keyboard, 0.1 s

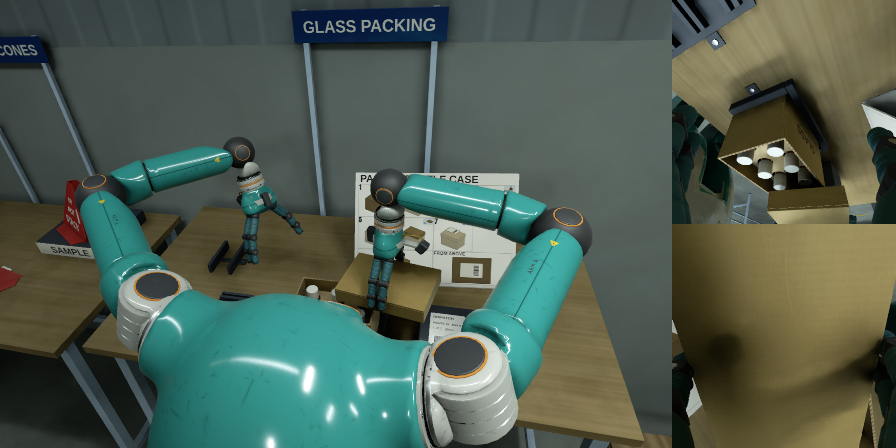R 73 656 719, 0 100 0, -44 0 -90, 126, tips 0 -76 145, 12 73 146, -12 74 146. L -189 645 863, 26 93 -25, 68 1 73, 126, tips 0 75 145, 12 -74 146, -12 -74 147. Base. Camera 1681, -4 57 82, 100 6 0

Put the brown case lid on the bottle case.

R> a25 f1 w2 q2 x9
